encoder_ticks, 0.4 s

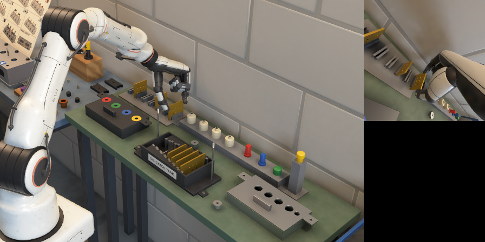R joints -14 38 85 -64 47 43, 775 54 67, -7 -33 -94, 98 -21 0, 41, tips 22 23 177, 22 108 178, 9 62 93, -14 58 83, -31 58 75. Torso joints 505. Base. Camera -577 -896 1059, 69 47 -54, 57 -82 2
1891,2480,3013,1319,2582,2536,41,22,23,177,22,108,178,9,62,93,-14,58,83,-31,58,75,505,0,0,2048

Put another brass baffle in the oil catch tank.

1892,2470,3011,1328,2590,2517,26,23,43,174,24,89,175,9,63,89,-15,60,80,-31,59,72,505,0,0,2048
